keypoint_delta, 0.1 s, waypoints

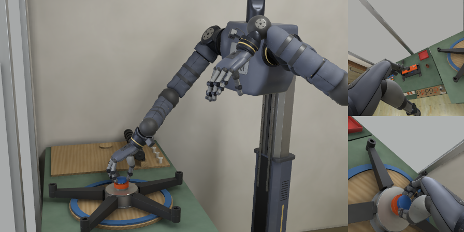R -189 684 1563, -3 100 0, -95 -2 -30, 33, tips 15 24 124, 22 71 126, 4 73 126, -12 65 121, -28 67 109. L 158 287 1290, 0 100 0, 86 0 52, 96, tips 15 12 123, 21 -106 124, 4 -106 125, -13 -107 122, -28 -104 102. Base. Camera 796, 0 27 96, 100 -2 0

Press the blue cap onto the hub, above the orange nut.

R500501500486500495514500504t501509498i499494499m500496499r500500500l500500500 L500500500t500500500
